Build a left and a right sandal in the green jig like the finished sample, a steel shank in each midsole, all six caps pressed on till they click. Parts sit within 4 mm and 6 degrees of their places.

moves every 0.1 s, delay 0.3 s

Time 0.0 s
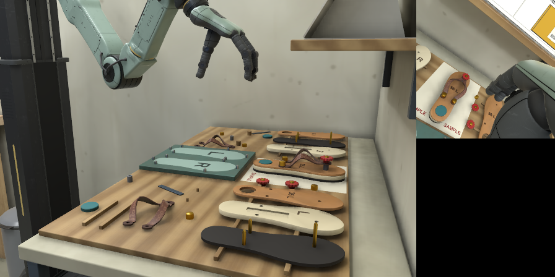C515 R516519482500600500592500460115t519487648i527625649m505626650r484626645e440521531

hold
B502500496
B506500485
B512500471
R500501498 B517499459
B521499451
R500501498 B523499447
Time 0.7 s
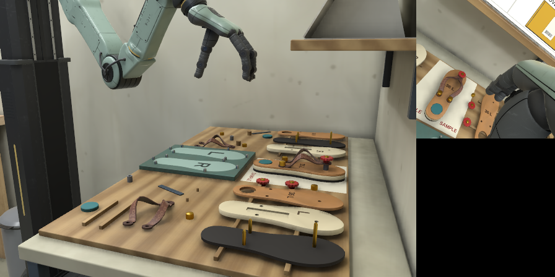C515 R513519473500600500589500455115t519487648i527625649m505626650r484626645e441521527

B523499448
B520499452
B517499460
B512500471
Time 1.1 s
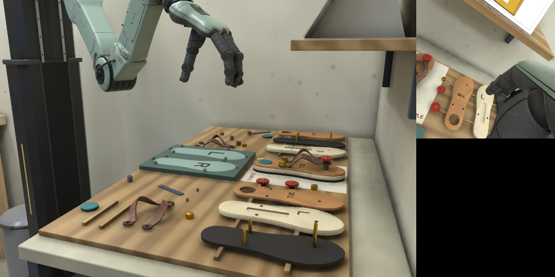C515 R502519446500600500581500441115t519487648i527625649m505626650r484626645e439521512

B506500486
R501499502
hold
hold
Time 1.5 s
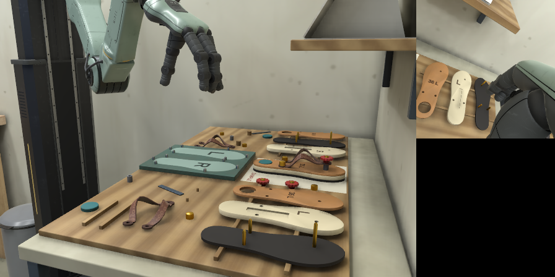C515 R495519434500600501576500435115t519487648i527625649m505626650r484626645e437521503

R500500500
hold
hold
hold
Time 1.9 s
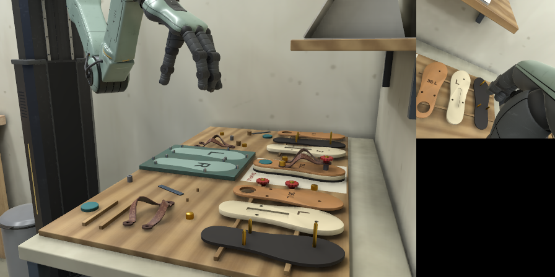C515 R495519435500600500576500435115t519487648i527625649m505626650r484626645e437521503

hold
Ri498500500m500490500r500497500
Ri496500500m500464493r500471500
Ri494500499m501438468r501436480
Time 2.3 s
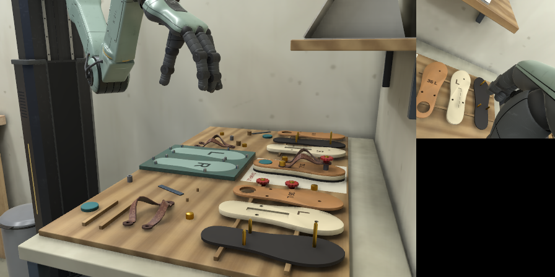C515 R495519435500600500576500435115t519487648i527625649m505626650r484626645e437521504

Ri494500499m502443451r502433450
Rm504469452r503458443
Rr502488459
Rr501498483
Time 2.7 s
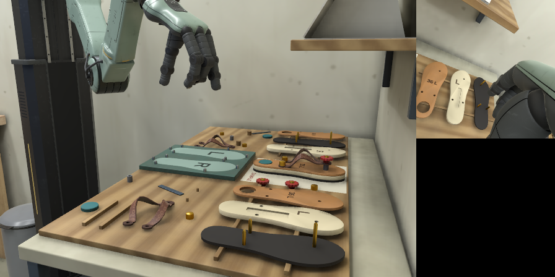C515 R495519435500600500576500435087t519487647i521625648m506562618r485560622e437521504

Rm500499497r500500493
Rm500500498
hold
hold
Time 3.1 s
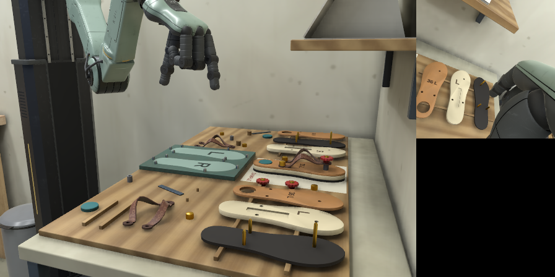C515 R495519435500600500576500435083t520487647i519625648m508552591r487548581e437521504

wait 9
R495503499500503499500t500501501i500492502
R489507497499507498500t500505501i500489502
R484511494499511497500t500508501i500487501
R480515493499513496500t500510501i500489500
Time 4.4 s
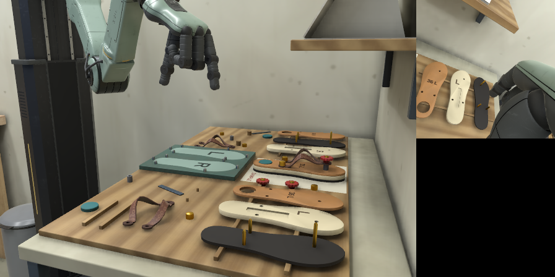C515 R494520435501600500574499433080t520488648i519620649m508553589r487548580e436522504

R479517491499515496500t500510501i500496500
R481518489499516496500i500496500
R486519488499516495500t500504498
R491520486500516495500t500503498
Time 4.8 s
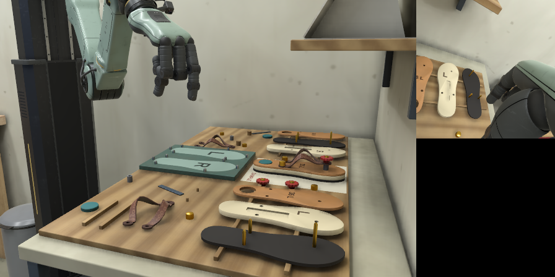C515 R486527431507600498558494419061t520500651i519608650m508553589r487548580e430528509

R497519483500517495500t500499499i500499500
R502519481500517495500t500506501i501490501m500500499r500500498
R509520479500516495500t500502500i500499500m500499500r500500499
R516520477500516495500t500503500i500499500
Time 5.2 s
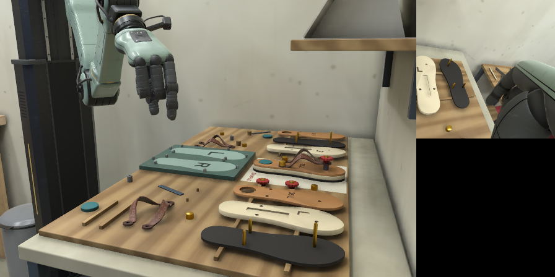C515 R483534425513599496538491408057t520503649i519606650m508553589r487548580e427532514

R523520474500516495500i500505499m500500501r500500501
R529520472501516495500i500503500
R532519471501515495500
R534517472500513495500
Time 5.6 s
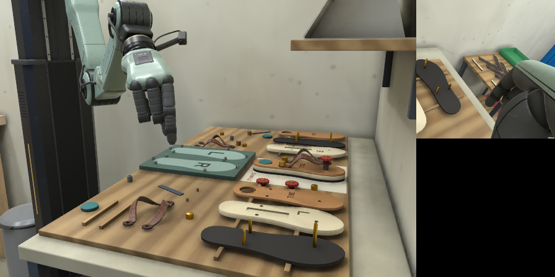C515 R491545413520598493510491401052t520507649i520604650m508552590r487548579e431530513

R533516475500512496500
R531514478501510496500
R524510483500508497500
R517506488500505498500
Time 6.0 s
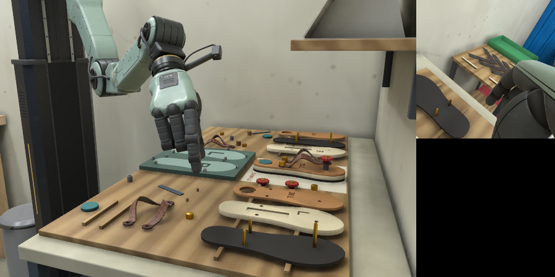C515 R504552402525597491491493401053t520507649i520605650m508552590r487548580e441521506

R510503494500503498500
hold
R501500500499500500500
R500499500
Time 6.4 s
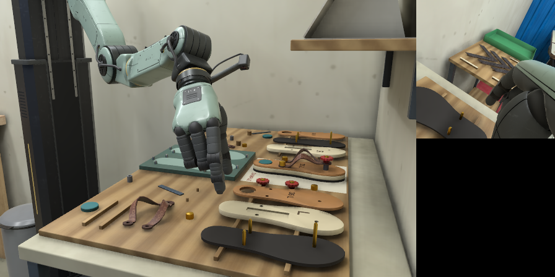C515 R512555396528596490482495402053t520507649i520605650m508552590r487548580e447513501

hold
hold
R500499500
Re501504499
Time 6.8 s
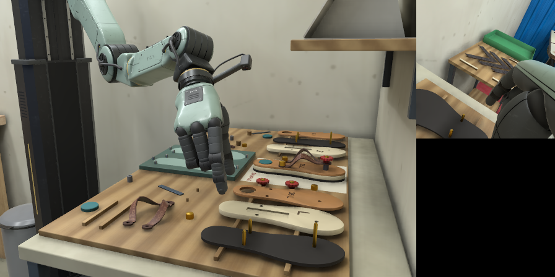C515 R512555396527596490482494402053t520507649i520605650m508552590r487548580e447514501

Re501507499
Re501508499
Re501508498
Re502510498
Re502511498
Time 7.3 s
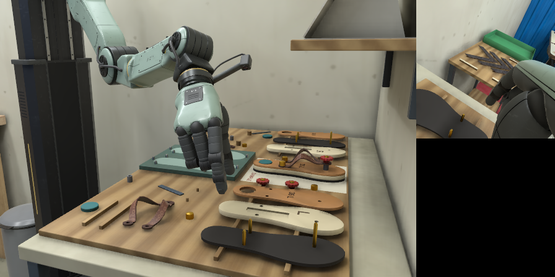C515 R512555396527596490482494402053t520507649i520605650m508552590r487548580e447516501

Re502512497
Re502512497
Re502513497
R500499500e503513496
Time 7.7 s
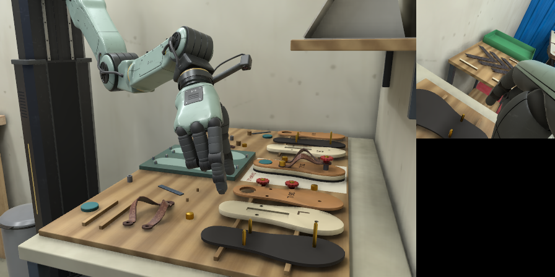C515 R512555396528596489482494402053t520507649i520605650m508552590r487548580e447521500

Re503513496
Re503513496
Re503513496
Re503512496
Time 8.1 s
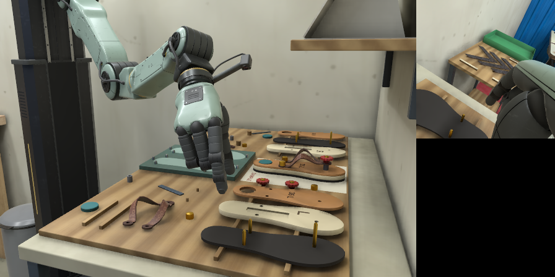C515 R512555396528596490482494402053t520507649i520605650m508552590r487548580e448527499

Re503512496
Re503512495
Re503512495
Re503511495
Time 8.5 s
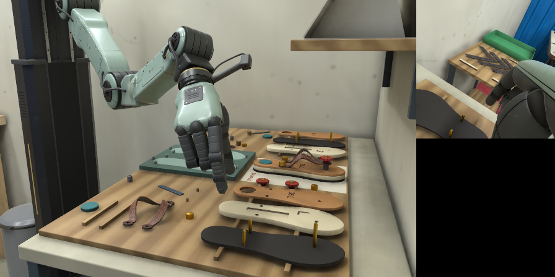C515 R512555396528596489482494402053t520507649i520605650m508552590r487548580e449533497

Re503511495
Re504511495
Re504511495
Re504511495
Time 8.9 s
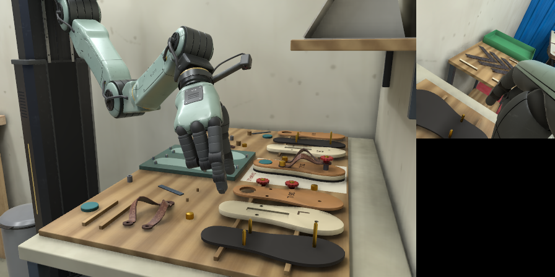C515 R512555396527596490482494402053t520507649i520605650m508552590r487548580e451538496

Re504511495
Re504510495
Re504510495
R500500500e503509495
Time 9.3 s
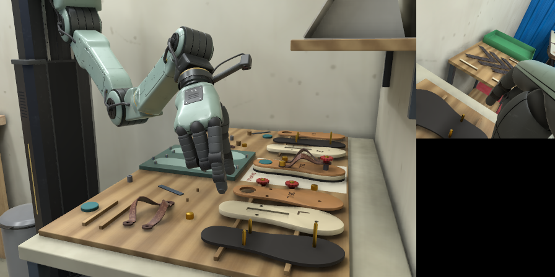C515 R512555396528596490482494402053t520507649i520605650m508552590r487548580e452544493

Re503507496
R500501500e502505497
Re502504498
Re501503498
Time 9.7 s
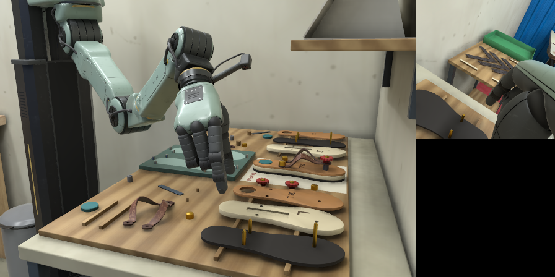C515 R512555396527596490482494402053t520507649i520605650m508552590r487548580e454548492

hold
Re501502499
hold
hold
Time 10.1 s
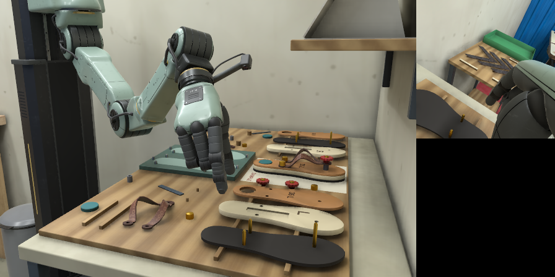C515 R512555396528596490482494402053t520507649i520605650m508552590r487548580e454549491

hold
hold
R507504495501502499500
R514508489501504498500
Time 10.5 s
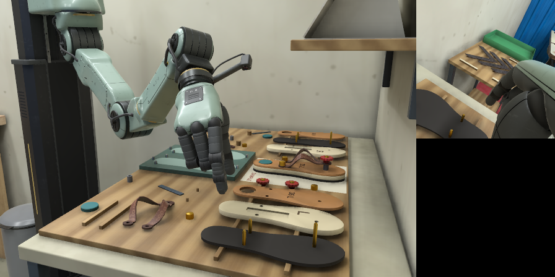C515 R512555396527596490482494402053t520507649i520605650m508552590r487548580e454549491

R520511485501506498500
R523513483501507498500
R523512484501506497500
R520511486500506497500
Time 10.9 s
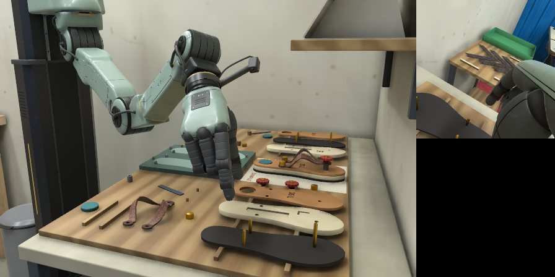C515 R519559391529595490475497403053t520507649i520605650m508552590r487548580e457544489

R517511487500505498500
R514511491500504498500
R509510494500503498500
R505507497
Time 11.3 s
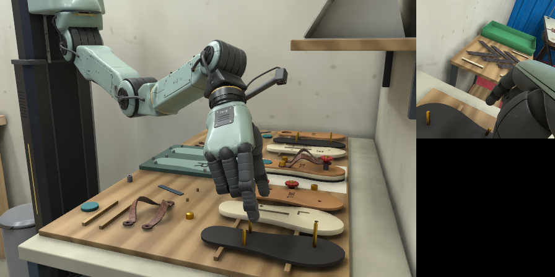C515 R527564385531594489468500405053t520507649i520605650m508552590r487548580e462531487

hold
hold
hold
R499508499
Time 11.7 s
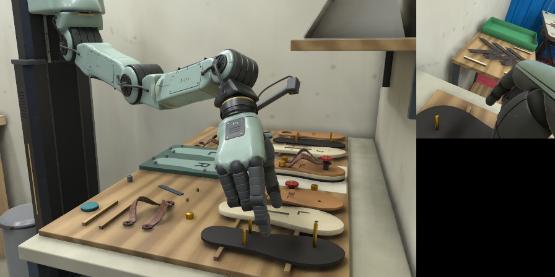C515 R530566384532594489466500406053t520507649i520605650m508552590r487548580e464526486

R499516499499501500500
R499520500
R500520501500500500500
R500517500
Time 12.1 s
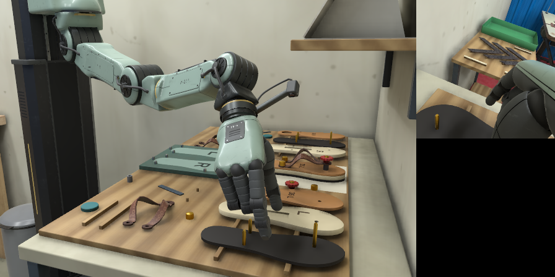C515 R530571384532594488465500406053t520507649i520605650m508552590r487548580e464527487

R500513500
R500508500
R500504500t500501500i500499500
R500502500t500504500i500496500
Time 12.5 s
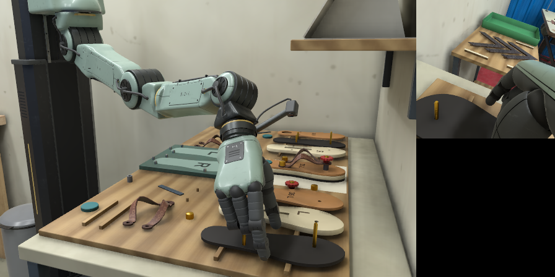C515 R530577384532594488465500406053t520507649i520605650m508552590r487548580e463529487

R500502500
Rt500504500i500496500
Rt500504500i500496500
Rt500504500i500496500
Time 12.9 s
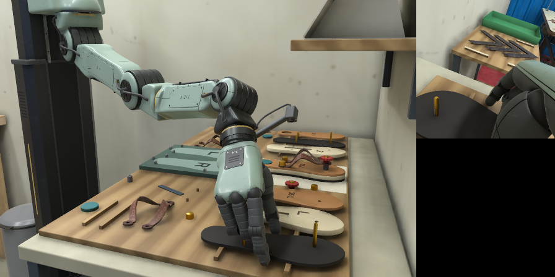C515 R530579384532594488465500406049t520510649i520602650m508552590r487548580e463529487

Rt500504500i500496500
Rt500504500i500495500
Rt500501500i500499500
Rt500504500i500496500m500500498r500500499
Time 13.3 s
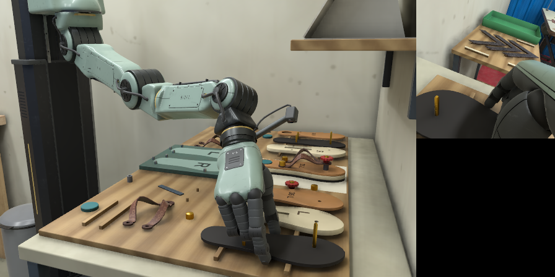C515 R530579384532594488465500406042t520514649i519597650m508552590r487548580e463529487

Rt500506500i500494500m500499496r500500496
R500498500t500507499i501493499
R500491500t500507499m500500496r500500496
R499485501m501500496r500500497
R497487508i500494500m501500496r500500497
R495493515m500500496r500501497
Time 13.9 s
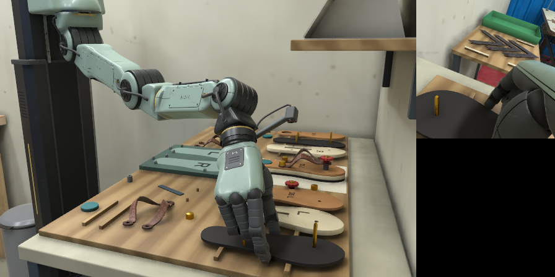C515 R530578384532594488465500406040t519515649i520596650m508552586r487548575e463529487

R495496518
R495496518t501506500m500501497r500501498
R494497519t501507500i501493500r500501498
R494498518
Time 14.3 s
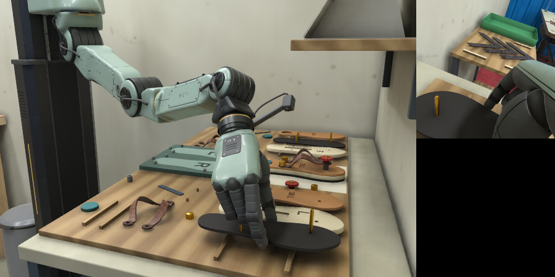C515 R528574388532594488465500406039t519516648i519595650m508552581r487549572e462539490

R497499511
R500500503
hold
hold
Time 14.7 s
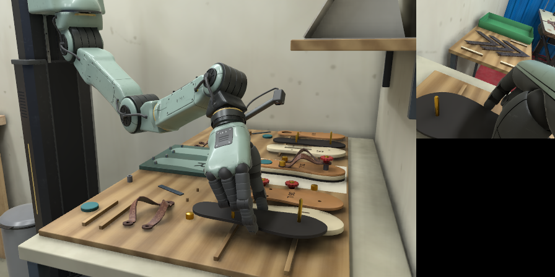C515 R525572396532594488465499406038t520517649i520594650m508553579r487550570e460548494

hold
R500500500
Re500496501
Rt500508499i500493499m500501499r500501499e499493502
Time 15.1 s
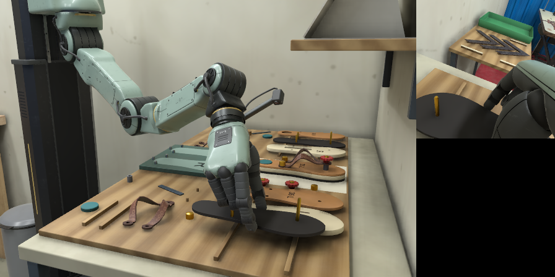C515 R525573396532594488465500406037t520517649i520594650m508553579r487550570e460548494

Re498492502
Re498491502
Re498489503
Re498488503
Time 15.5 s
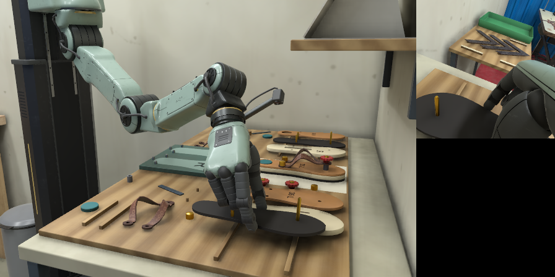C515 R526573396532594488465500406036t519518649i519593650m508554578r486551569e460545495

Re498487503
Re498486503
Re498486503
Re498486502
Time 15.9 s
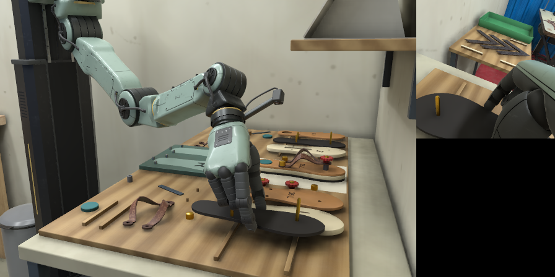C515 R526573396532594488465500406036t519519648i519593650m508554578r486551569e459540496

Re499487502
Re499489502
R500499500e499491501
Re500492501
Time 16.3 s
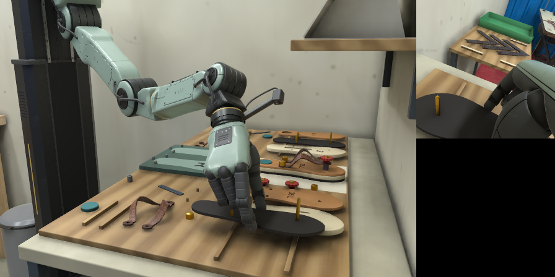C515 R526573396532594488465500406035t519519648i519593650m508554578r486551569e458533497

hold
hold
hold
hold
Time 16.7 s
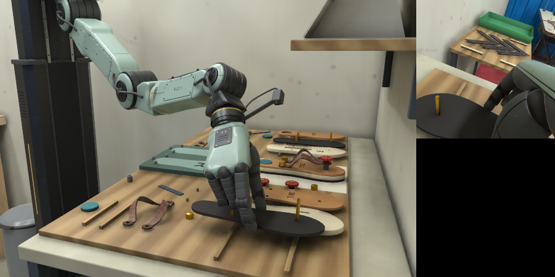C515 R526573395532594488465500406035t519519648i519593650m508554578r486551569e458530497

R497498510
R493498522
R490499531
R489498535
